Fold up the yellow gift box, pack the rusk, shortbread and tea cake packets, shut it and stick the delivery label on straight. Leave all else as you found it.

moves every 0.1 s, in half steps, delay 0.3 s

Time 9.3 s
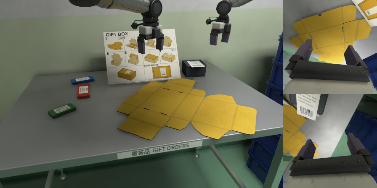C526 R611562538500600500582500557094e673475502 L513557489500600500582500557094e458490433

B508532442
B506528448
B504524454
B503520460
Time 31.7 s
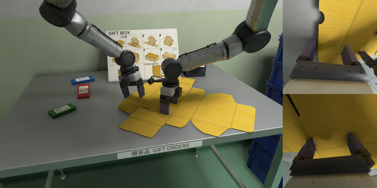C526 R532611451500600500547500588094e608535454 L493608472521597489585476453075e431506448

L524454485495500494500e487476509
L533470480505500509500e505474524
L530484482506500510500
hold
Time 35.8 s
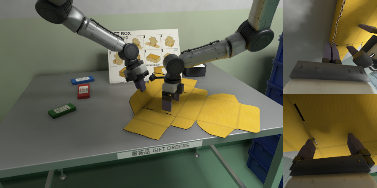C526 R536607450500600500545500589094e612534454 L504597464532594485584465459002e429504448

R610500471500484500500 L536504450498488501500
R611502470499484498500 L539504447498488501500
R610504471499484498500 L540504449498486501500e517532483
R607506473500484500500 L542502450498486501500
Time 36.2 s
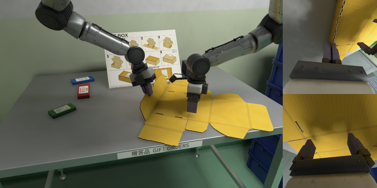C526 R559606444500600500534500594094e631527453 L512597454533594489588465469002e429509444

R608508472500484500500 L543502455498486501500
R611510472500484500500 L548504458498486501500
R601512473500486500500e554452480 L548502464498486501500
R564514482500492500500 L531502478
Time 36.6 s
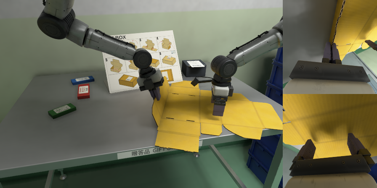C526 R582606438500600500523500597094e649518448 L520597444534594493591465479002e431515439

R522518492 L512504492498498501500
R498520494
R496518495
R499516493
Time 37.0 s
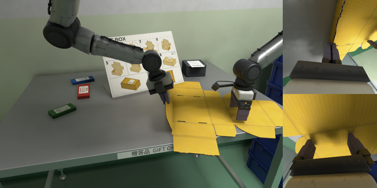C526 R600609433500600500515500599094e660509444 L528597437535594496593465487002e436522435

R498516494
hold
R498518494
hold
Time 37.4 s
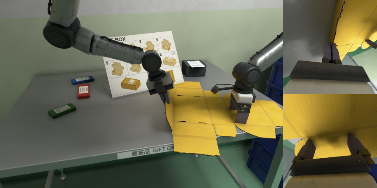C526 R599611432500600500515500599094e659510443 L528597438535593495592464487002e436522434

hold
Le502510490
Le498526462
Le499538440
Le502542429
Le508542427
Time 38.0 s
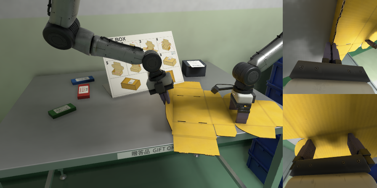C526 R599611432500600500515500599094e659511443 L528597438535594495593465487002e436523433

Le512540426
Le518538426
Le524538427
Le528536425
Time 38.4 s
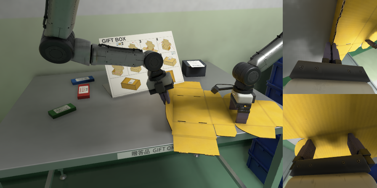C526 R599611432500600500515500599094e659511443 L528597438535594495593465486002e436531420

Le534532426
Le542530426
L497504500e546528428
Le552524429
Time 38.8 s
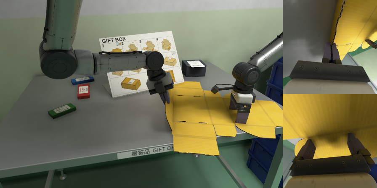C526 R599611432500600500515500599094e659511443 L528597438535594495593465486002e439539404

Le543518446
hold
hold
hold
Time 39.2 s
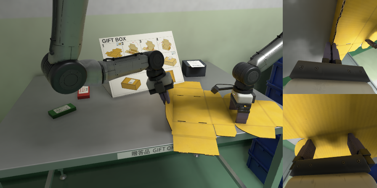C526 R599611432500600500515500599094e659511443 L528597438535594495593465486002e448544389

L497500497500500500500
hold
hold
hold
L497500497500500500500
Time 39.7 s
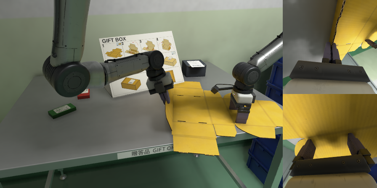C526 R599611432500600500515500599094e659511443 L528596438535593495592464486002e450545386

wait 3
L497502497500500500540
L497502497500500500540
L497500497500500503540
L497500497500500503540
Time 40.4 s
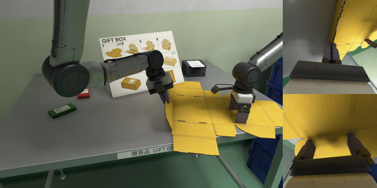C526 R599611432500600500515500599094e659511443 L528596438536593494592464486002e450545386

L497500497500500500540
L499500496500500500534
hold
hold
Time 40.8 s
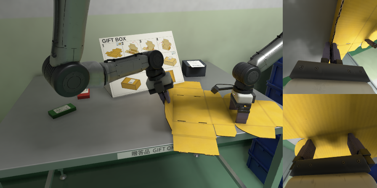C526 R599611432500600500515500599094e659511443 L528596438536593494592464486011e450545386

hold
hold
L499500498
L520502496501500504500
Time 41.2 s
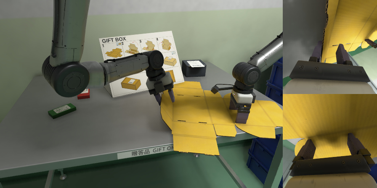C526 R599611432500600500515500599094e659511443 L528596437536593495592464486045e450545386

L547504491501500507500
R498518494500498500500 L562504486501500520500
L556502488504500539500
L555504490507500544500
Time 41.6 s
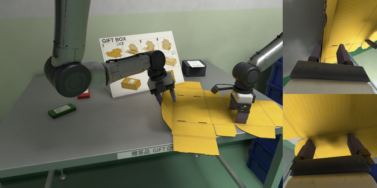C526 R599611432500600500515500599094e659511443 L529596438535594495593465486045e452545386

L560510487507500542500
L560522487505500533500
L559532489503500521500
L539526493501500510500
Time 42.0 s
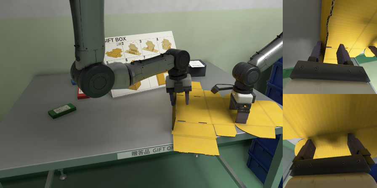C526 R599611432500600500515500599094e659511443 L541597436513599498598487486045e467548390

hold
L500488497500500494500
L486468499498500489500
L467458502498500489500
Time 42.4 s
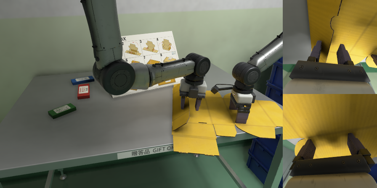C526 R599611432500600500515500599094e659511443 L550602434493600501599507486047e482548393

L450460504499500493500
L443468504499500496500e443498499
L439474506500500497500
L433468508500504494500
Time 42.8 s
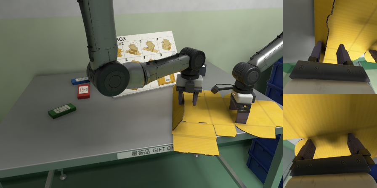C526 R599611432500600500515500599094e659511443 L547597435498600500599502486045e478549392

L430458508504508489500
L420464514507514483500
L408482519509518479500
L401496523509520477500
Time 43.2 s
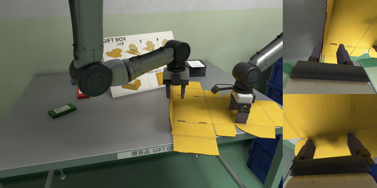C526 R599611432500600500515500599094e659511443 L534589437503600501599497484045e466548391

L399500524507518478500
L400498526507518478500
L402498527507516478500
L402498527509516479500
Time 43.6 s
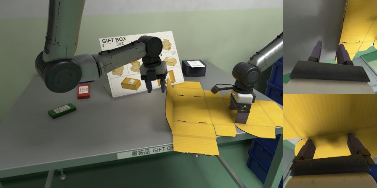C526 R599611432500600500515500599094e659511443 L515585441519598505594483471045e444543389

L403498529507516481500
L403498531509518479500
L404498536507518478500
L407500536507520475500
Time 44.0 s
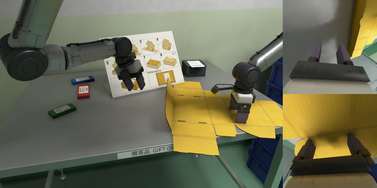C526 R599611432500600500515500599094e659511443 L497584447533594507587473460045e424532386

L410500543510522472500
L420506554511524470500
L431512567512524468500
L446520578511524470500
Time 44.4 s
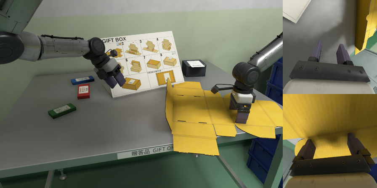C526 R599611432500600500515500599094e659511443 L478584455549587507576462447045e410520387

L456526581510524472500
L463528582512522474500
L466528580510520475500
L477520559507514483500
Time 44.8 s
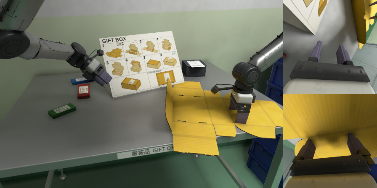C526 R599611432500600500515500599094e659511443 L462587471569572502553451431045e410519395

L491510526
L494506500500502500500
hold
hold
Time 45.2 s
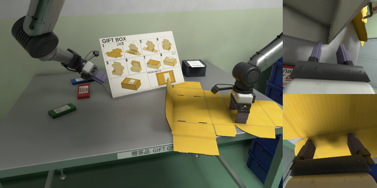C526 R599611432500600500515500599094e659511443 L457592486580560497536449422045e422525414

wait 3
L496500495
hold
L496502495
hold
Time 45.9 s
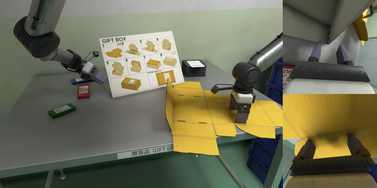C526 R599611432500600500515500599094e659511443 L457592486580560497536449422045e423525415

hold
L509508495
L520516496
L527520495498500501500
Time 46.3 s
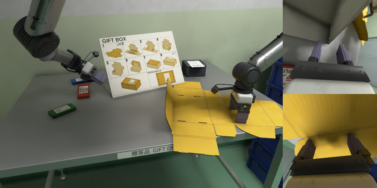C526 R599611432500600500515500599094e659511443 L457592485580560497536449422045e422525415

R498520494 L524520495
L526522493
L523520493
L513512494
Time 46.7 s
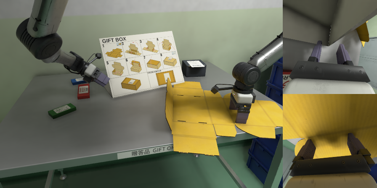C526 R599611432500600500515500599094e659511443 L460595485580560497536448422045e425526415

hold
L497502497
hold
L497500497501500502460
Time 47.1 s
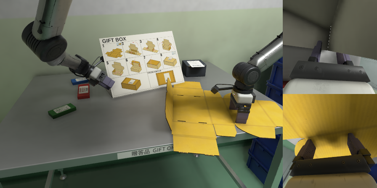C526 R599611432500600500515500599094e659511443 L466598484579561497536448422045e428528415

L496498498501500502460
L496500498500500500460
L497500497
hold
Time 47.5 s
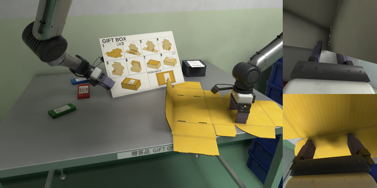C526 R599611432500600500515500599094e659511443 L466599484579561497536449422045e428528415

hold
hold
L496500498498500501460
L496500498498500501466
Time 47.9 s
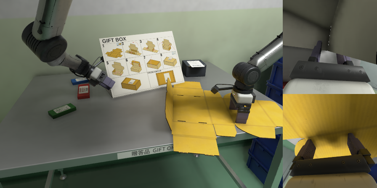C526 R599611432500600500515500599094e659511443 L466599484579561497536449422045e428528415

L497500497500500500500
hold
hold
hold
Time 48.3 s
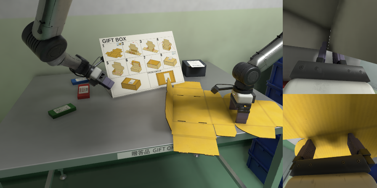C526 R599611432500600500515500599094e659511443 L466599484579561497536449422020e427528415

hold
L500502494
L505500490498496501500
L508500485
L514502483500494500500
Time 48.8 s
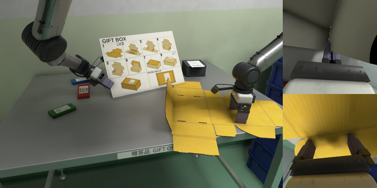C526 R599611432500600500515500599094e659511443 L466598484579561497536449422003e427528415

L518504481
L521504482499496498500
L525504481497496497500
L527504479497494497500
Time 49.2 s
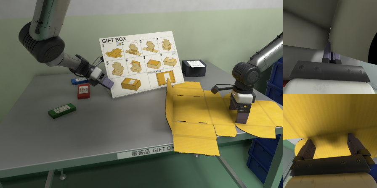C526 R599611432500600500515500599094e659511443 L466598483579562498538450422003e426528413

hold
L525506486
hold
hold
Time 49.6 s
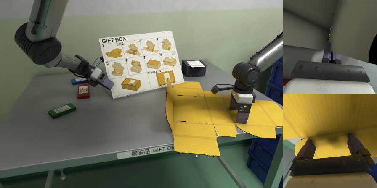C526 R599611432500600500514500599094e659510443 L466598481578562500540450423003e425529410

L523504493
R496522495 L523504493497500497500
L520504493496500495500
L519504494495500497500
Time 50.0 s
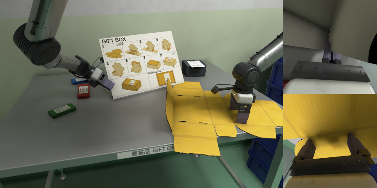C526 R599611432500600500514500599094e659510443 L467598480579562500540449424003e425529409

L519504494495500497500
R496524495 L516502494493500495500
L516502494
hold
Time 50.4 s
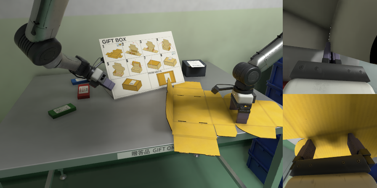C526 R599611432500600500515500599094e659510443 L468598480579561500539449424003e425529409

hold
hold
L517504486495496497500
L520504477495492497500
L522502470495490497500
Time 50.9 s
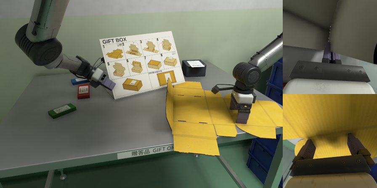C526 R599611432500600500515500599094e659511443 L468598480580561499539448424003e426529409

R493524495 L526502466493490495500e491502471
L529504467493490495500
L534504466495490494500
L535506464495488494500
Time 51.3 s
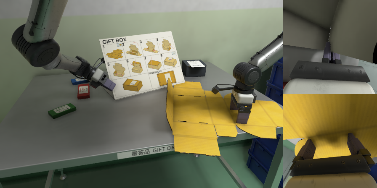C526 R600611432500600500515500599094e659510442 L469598478579561502542448425003e424529406

L538506464493488492500
L542506463493490492500
L545506463493490492500
L548506461493490492500
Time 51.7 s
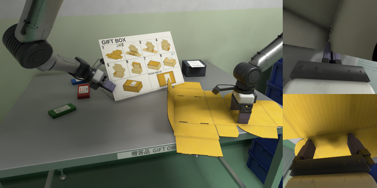C526 R600611432501600500513500599094e659510443 L469598474578562507547449428003e421529400

L549508462494490490500
L548508469
L546508476492496491500
hold
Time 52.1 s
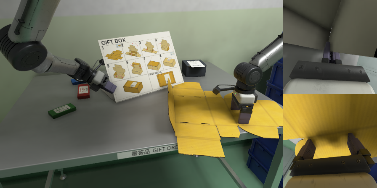C526 R601611432501600500512500599094e660510442 L470597471578562511551449431004e420528395

hold
L539508490493500492500
L537508494495502494500
L534506497493502495500
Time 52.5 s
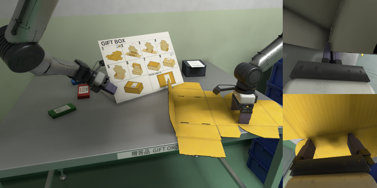C526 R601611432501600500513500599094e660510442 L471597468578562513552448432004e419529392

L531506497493502495500
L529506496493502495500
L527506498492502497500
L524504500493504498500
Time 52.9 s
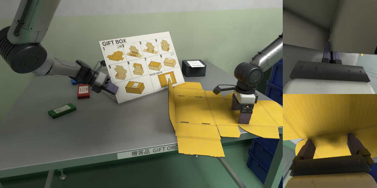C526 R601611432501600500514500599094e660510442 L473598468579561513551448431003e420529393

L523504502
L521504500493504498500
L518504500
L517504498492502499500
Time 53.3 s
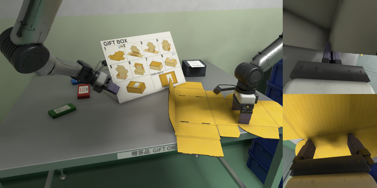C526 R601611431501600500516500599094e660510442 L474598469580560511549448430003e421530395

hold
hold
hold
hold
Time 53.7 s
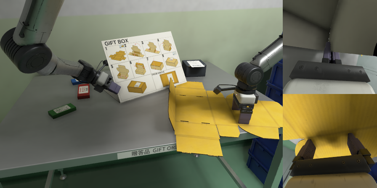C526 R601611431501600500516500599094e660510442 L475598470580559510547448429003e422530396

L515504493
L516504491492500499500
L519504489
L522504486492498499500
L524504485
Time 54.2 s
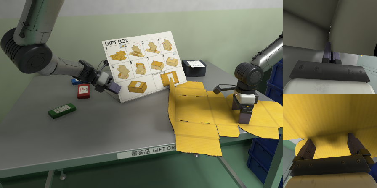C526 R601611431501600500516500599094e660510442 L476598470580559510548448429003e422530396

L525504483
L527504482
L530506482492498497500
L530506482
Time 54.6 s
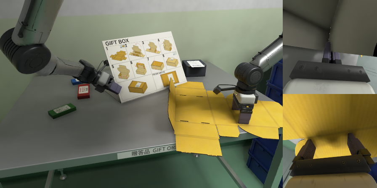C526 R601611432501600500516500599094e660510442 L476598469579560511549448430003e422530395

L530506482492498497500
L530506482
L530506482
L530506482492498497500
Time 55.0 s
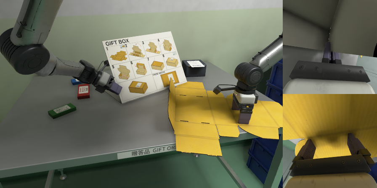C526 R601611432501600500516500599094e660510442 L477598468579560512550448431003e422530394

L530506482
L530504482
L530504482492498497500
L530506482
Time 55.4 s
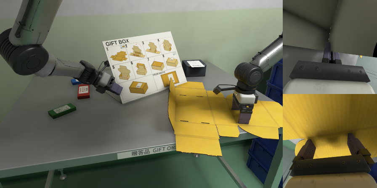C526 R601611432501600500516500599094e660510442 L478598467579560513551448431003e422530392

L530506482
L530506482
L530506482492498497500
L530506482
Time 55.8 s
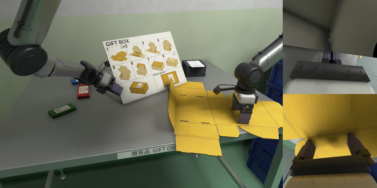C526 R601611432501600500516500599094e660510442 L479598466579560514552448432003e421530391

L530506482
L530506482492498497500
L530506482
L530506482
